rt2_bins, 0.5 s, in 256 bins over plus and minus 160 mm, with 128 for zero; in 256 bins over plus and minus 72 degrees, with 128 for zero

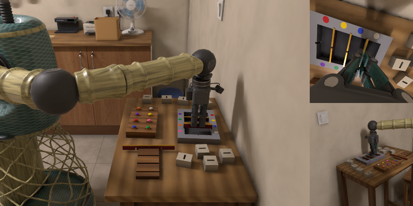R 849 15 55, 0 0 -100, 28 -96 0, 3. Camera 1008 -863 571, -32 84 -45, 94 35 0

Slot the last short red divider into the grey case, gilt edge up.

0 127 128 115 128 128 128 255
